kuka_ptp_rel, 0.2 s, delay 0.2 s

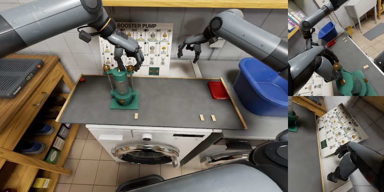R joints 42 79 -33 97 94 -61 -12, 623 -354 166, 0 -1 -100, 81 58 -1, 67, tips 16 5 124, 27 88 125, 6 89 125, -13 41 67. L joints 88 49 -65 100 118 -67 -33, 517 -40 238, -1 2 -100, 16 99 1, 33, tips 17 -22 124, 26 -72 125, 6 -72 125, -13 -40 66. Torso joints 647. Base. Head -12 52. Camera 124 -14 545, 61 -13 -78, -21 -98 0

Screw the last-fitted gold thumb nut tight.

R: PTP_REL {A1 0.03, A2 0.03, A3 -0.01, A4 0.15, A5 -0.08, A6 0.00, A7 0.16}
R: GRIP(68.1)
L: PTP_REL {A1 3.87, A2 2.45, A3 -6.15, A4 7.53, A5 -17.43, A6 2.09, A7 31.87}
